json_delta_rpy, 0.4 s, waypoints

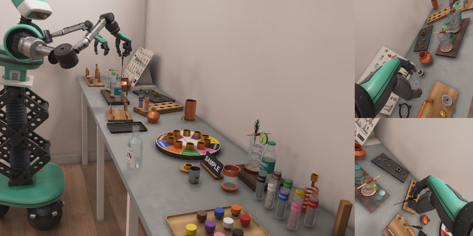R 562 -230 317, 0 0 -100, 97 24 0, 14, tips 15 31 125, 24 58 125, 7 61 126, -10 41 61, -21 41 55. L 520 359 243, 0 -1 -100, -82 57 -1, 52, tips 15 -13 124, 24 -80 125, 6 -80 125, -10 -40 66, -21 -39 59. Base. Camera 177 -2134 568, 35 89 -30, 94 -34 7

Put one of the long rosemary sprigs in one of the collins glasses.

{"right": {"position": {"x": -2.4, "y": 128.8, "z": 61.0}, "rotation": {"roll": -0.1, "pitch": 0.0, "yaw": 15.5}, "grip": 0.00, "thumb": {"thumb_x": -0.2, "thumb_y": 6.0, "thumb_z": -1.3}, "index": {"index_x": -0.1, "index_y": -2.5, "index_z": -0.6}, "middle": {"middle_x": -0.2, "middle_y": -1.9, "middle_z": -0.6}, "ring": {"ring_x": -0.1, "ring_y": 0.1, "ring_z": -0.2}, "little": {"little_x": 0.4, "little_y": 0.0, "little_z": -0.1}}, "left": {"position": {"x": -0.1, "y": 0.1, "z": 0.3}, "thumb": {"thumb_x": 0.1, "thumb_y": 0.3, "thumb_z": 0.0}, "index": {"index_x": 0.0, "index_y": -0.2, "index_z": 0.0}, "middle": {"middle_x": 0.0, "middle_y": -0.1, "middle_z": 0.0}, "ring": {"ring_x": 0.0, "ring_y": -0.1, "ring_z": 0.2}, "little": {"little_x": 0.2, "little_y": -0.7, "little_z": -0.8}}}
